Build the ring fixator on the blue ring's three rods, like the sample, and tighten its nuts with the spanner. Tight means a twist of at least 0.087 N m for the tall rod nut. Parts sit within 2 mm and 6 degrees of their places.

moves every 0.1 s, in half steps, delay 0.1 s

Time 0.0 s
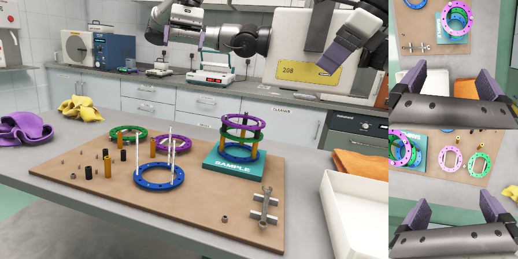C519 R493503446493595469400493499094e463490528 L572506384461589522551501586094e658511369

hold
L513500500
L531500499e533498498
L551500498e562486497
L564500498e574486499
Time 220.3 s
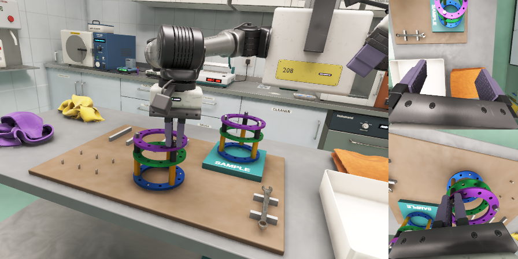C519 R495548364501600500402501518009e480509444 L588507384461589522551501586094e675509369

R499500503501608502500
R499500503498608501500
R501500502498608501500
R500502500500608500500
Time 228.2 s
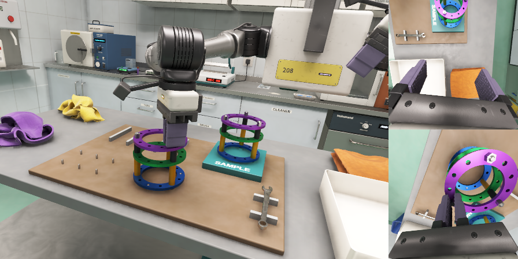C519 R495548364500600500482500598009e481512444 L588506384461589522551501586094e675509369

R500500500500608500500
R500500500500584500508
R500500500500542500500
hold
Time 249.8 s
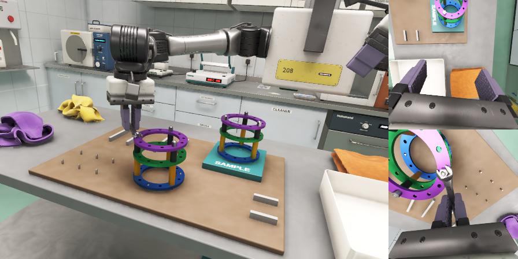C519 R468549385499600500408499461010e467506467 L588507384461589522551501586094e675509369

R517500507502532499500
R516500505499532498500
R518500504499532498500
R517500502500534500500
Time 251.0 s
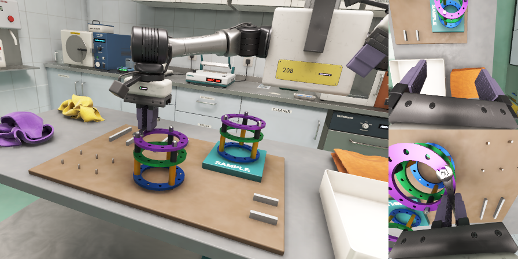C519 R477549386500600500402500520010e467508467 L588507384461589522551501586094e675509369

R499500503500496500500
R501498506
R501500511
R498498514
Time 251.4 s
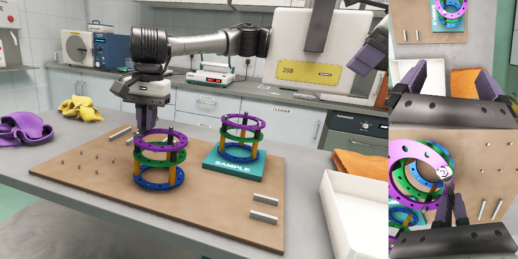C519 R477549387500600500402500518010e466507468 L588506384461589522551501586094e675509369

R499490516500498500500
R501468506500490500500
R503450494500476500500
R509454475502448499500
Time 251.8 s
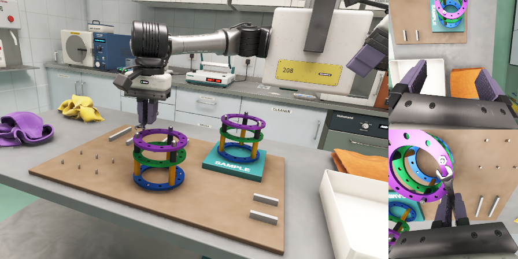C519 R477543389500600500400500510010e465505469 L588507384461589522551501586094e675509369

R515470463500420500500
R518490457500404500500
R520500456500400500500
R519506454500400500500
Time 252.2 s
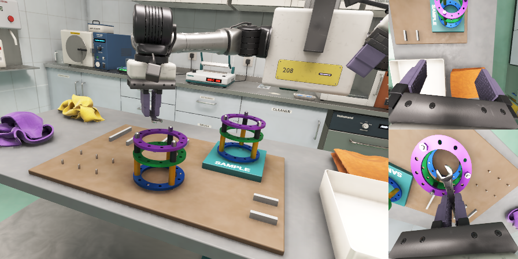C519 R481539380500600500416500446010e469503460 L588507384461589522551501586094e675509369

R519506454500400500500
R519506454500400500500
R520504456500400500500
R518506457500400500500
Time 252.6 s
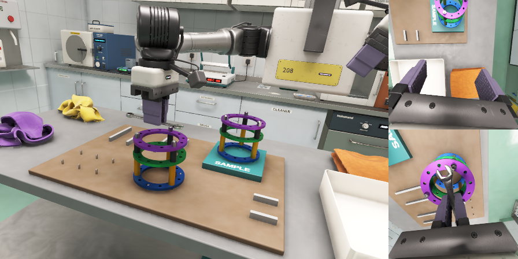C519 R485541370500600500474500403010e475502451 L588507384461589522551501586094e675509369

R518506457500400500500
R517504455500400500500
R519504454498400501500
R519506454498398501500
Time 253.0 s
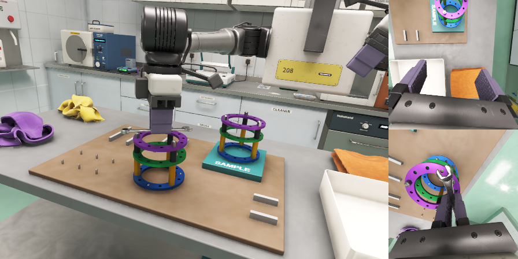C519 R489542360500600500547500412010e481501442 L588507384461589522551501586094e675509369

R520506456500398500500
R518504457500402500500
R517506459500408500500
R512510471500432500500
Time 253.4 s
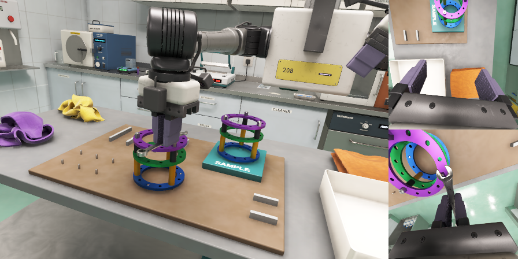C519 R493543351500600500594500465010e489500433 L588507384461589522551501586094e675509369

R507514483500460500500
R501512493500482500500
R501506497
hold
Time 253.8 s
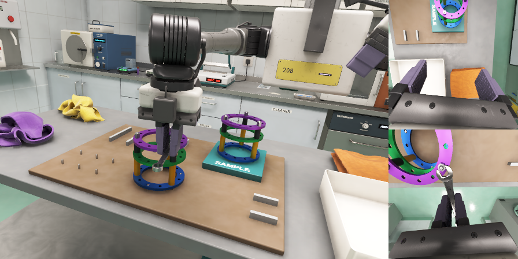C519 R494545349500600500599500483010e492501430 L588507384461589522551501586094e675509369

hold
hold
R498504492501502502500
R494510485
R496516488498502501500
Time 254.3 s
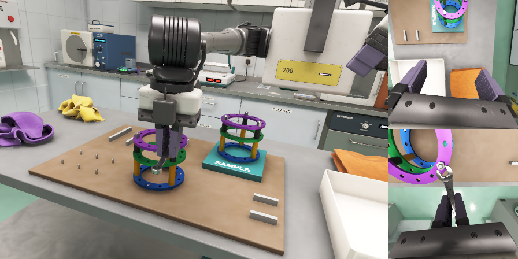C519 R493546347500600500598500482010e494501428 L588507384461589522551501586094e675509369

R499516498
R498510505
R500504504
R499500503
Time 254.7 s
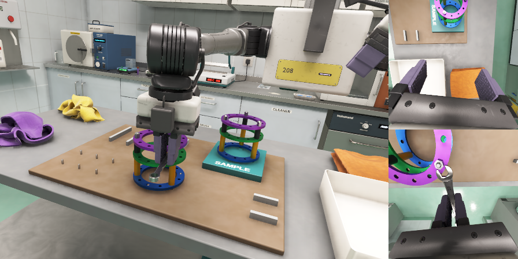C519 R493549347499600500598500482010e494502429 L588507384461589522551501586094e675509369

R496500502500502500500
R491500505500510500500
R488500506500520500500
R485498510500526500500
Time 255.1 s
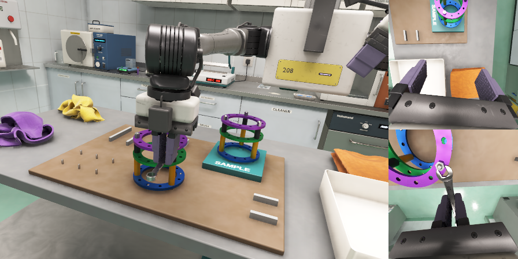C519 R491549348499600499597500474010e493502430 L588506384461589522551501586094e675509369

R487500514500528500500
R492502515500522500500
R495500512500512500500
R497498506500506500500
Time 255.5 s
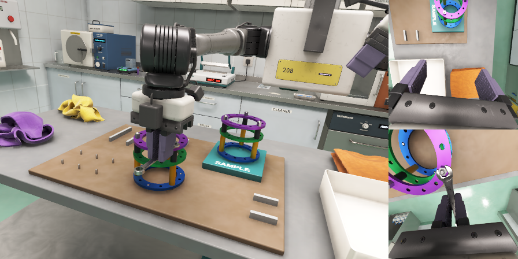C519 R489549351499600499591500459010e490503433 L588507384461589522551501586094e675509369

hold
hold
hold
R493500504500512500500
R488500506500526500500
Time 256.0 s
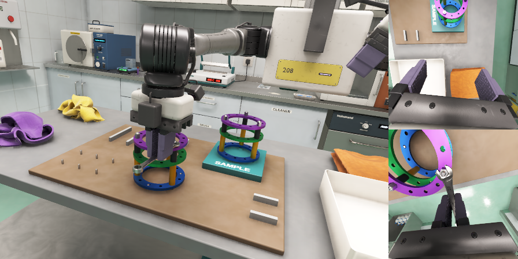C519 R489549351499600500590500457010e489503433 L588507384461589522551501586094e675509369

R484500508500532500500
R484500508500532500500
R485500510500532500500
R486500512500532500500
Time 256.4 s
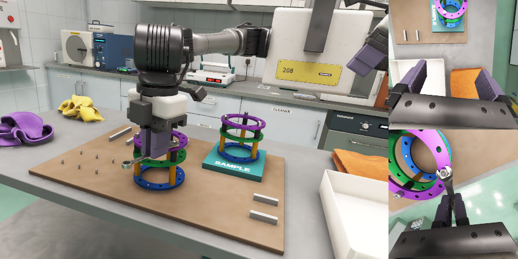C519 R486549353500600500578500437010e488503435 L588507384461589522551501586094e675509369

R488500511500532500500
R489500513501532502500
R489500513501532502500
R490502515500532500500
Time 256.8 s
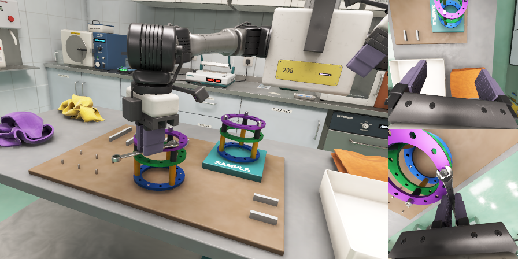C519 R484549355499600500560500420010e485503437 L588506384461589522551501586094e675509369

R490502515500532500500
R492502515500532500500
R492502515500532500500
R494502514500528500500
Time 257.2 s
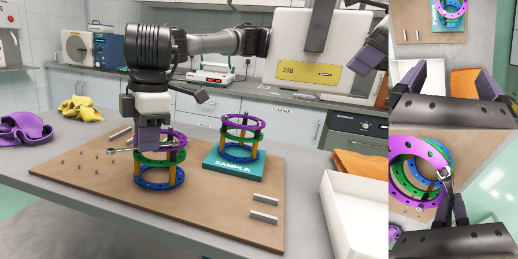C519 R482549358500600500540500408010e483504440 L588506384461589522551501586094e675509369

R497502508500512500500
R502502499500494500500
R503502496500490500500
R501500497
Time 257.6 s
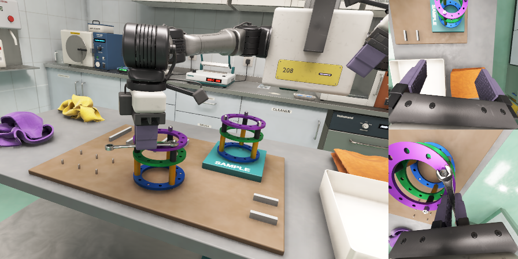C519 R481549359500600500534500406010e482504441 L588507384461589522551501586094e675509369

R496500497
R490498494
R486496491
R485492490
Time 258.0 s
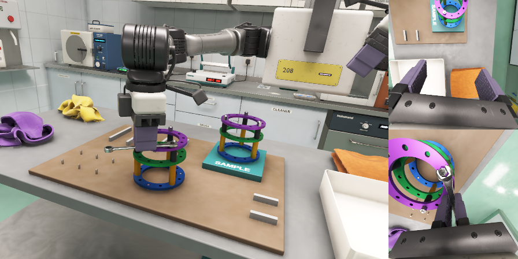C519 R480549358500600500535500406010e483503439 L588507384461589522551501586094e675509369

R492482493
R496476497
R499482498
hold
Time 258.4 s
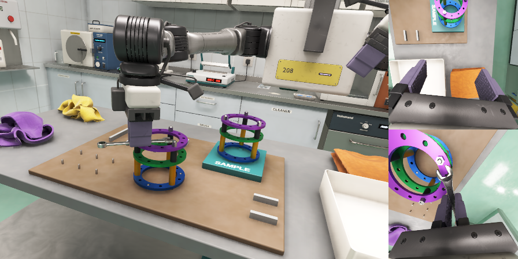C519 R479545357500600500536500407010e484501438 L588506384461589522551501586094e675509369

hold
hold
R506482499500492500500
R517466498500486500500
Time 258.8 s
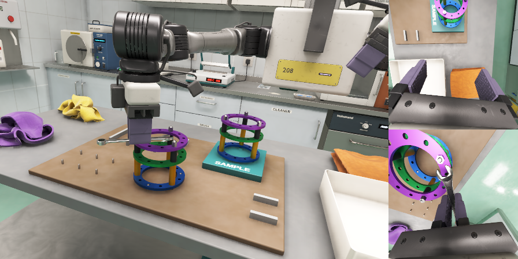C519 R479544357500600500538500407010e484501438 L588507384461589522551501586094e675509369

R538478496500480500500
R560506494500476500500
R582528493500472500500
R596534493500468500500
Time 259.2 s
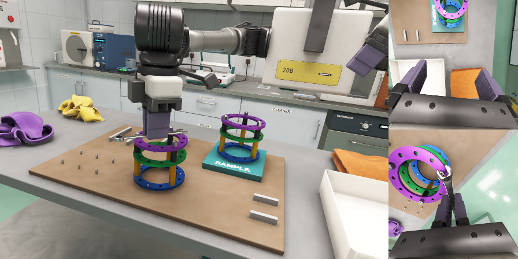C519 R491543355500600500553500415010e485501437 L588507384461589522551501586094e675509369

R601536490500466500500
R601536490500466500500
R599536491502468499500
R599536491500468500500
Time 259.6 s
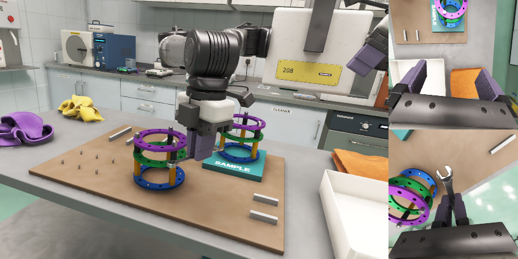C519 R513551353499600500573501431010e491506432 L588507384461589522551501586094e675509369

R599536491500466500500
R599536491499466498500
R594540489499468498500
R583546490500470500500
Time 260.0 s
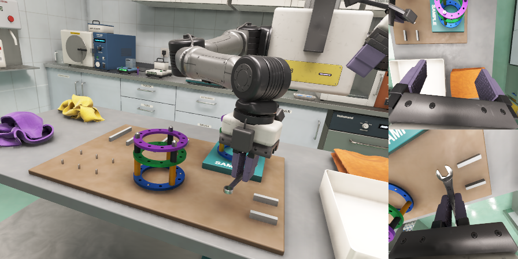C519 R534559351500600500587500451010e500510426 L588507384461589522551501586094e675509369

R558552494500476500500
R532556497500482500500
R512546501500488500500
R503528501
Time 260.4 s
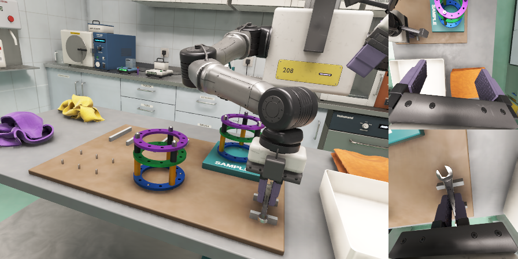C519 R543570351500600500594500465010e506516423 L588507384461589522551501586094e675509369

R497512499
hold
R500502500500500500500
hold
R500502500500500500513
hold
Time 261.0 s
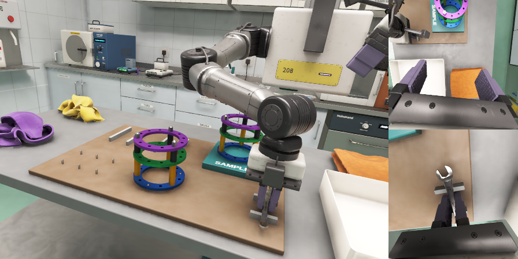C519 R543571351500600500594500465010e506516423 L588507384461589522551501586094e675509369

hold
hold
R500494500500500500536
R499470503
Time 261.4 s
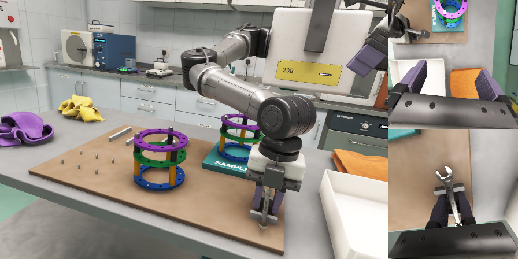C519 R543572351500600500594500465028e506516423 L588507384461589522551501586094e675509369

R499442507
R499420521
R502410535
R504410546
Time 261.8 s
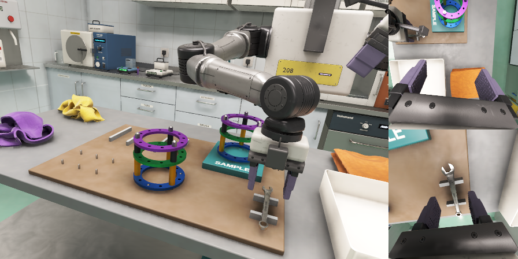C519 R543558354500600500594500465059e501509425 L588506384461589522551501586094e675509369

R505408549
R503408548
R503412544
R502432535
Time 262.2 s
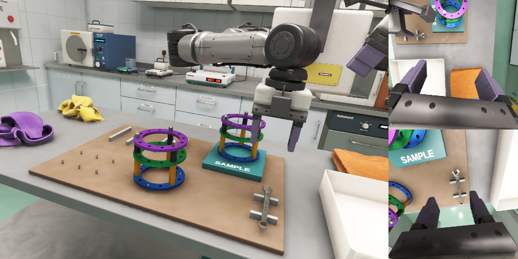C519 R543539364500600499594500465059e494500429 L588507384461589522551501586094e675509369

R503456523
R501480511
R500494504
hold
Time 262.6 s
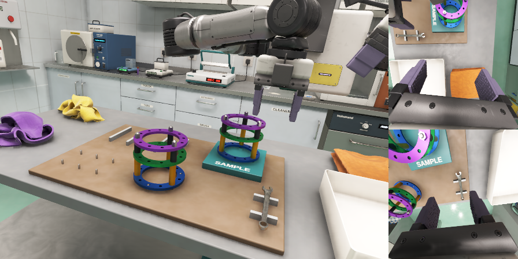C519 R544531368500600500594500465059e492497430 L588507384461589522551501586094e675509369

hold
hold
hold
hold
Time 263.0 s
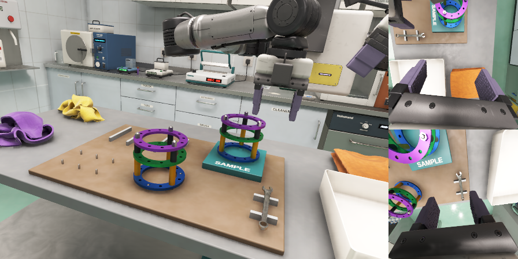C519 R544530368500600500594500465059e492497430 L588507384461589522551501586094e675509369

hold
hold
hold
hold
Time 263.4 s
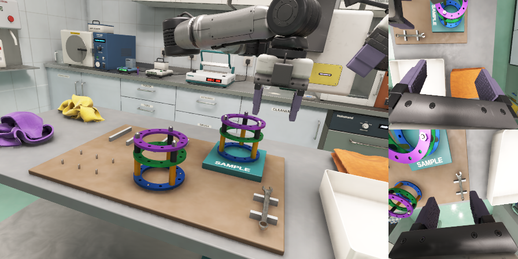C519 R544531368500600500594500465059e492497430 L588507384461589522551501586094e675509369

done
